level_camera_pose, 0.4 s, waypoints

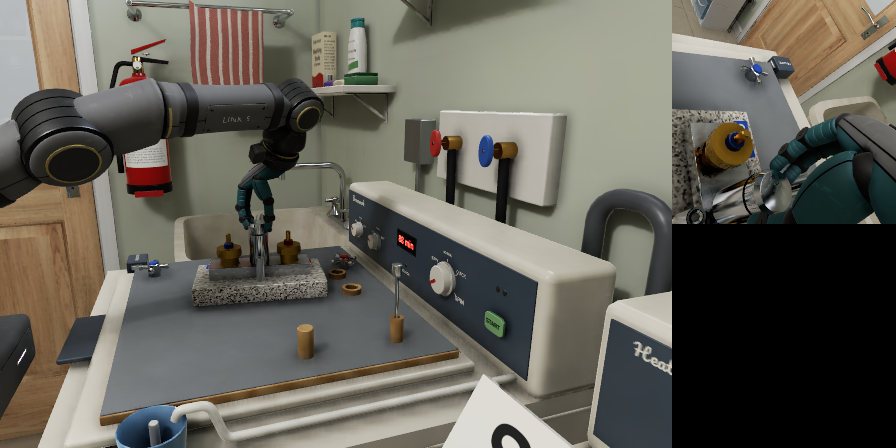R -133 200 779, 6 100 -5, -73 8 68, 35, tips 13 16 104, 20 63 105, 5 63 105. Base. Camera 335, 0 25 97, 100 0 0
R467550445506600495427508568035t500500500i500500500m500500500 B500500500

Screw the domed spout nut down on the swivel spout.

R467550445505600495427507568032t500502500i500499500m500497500
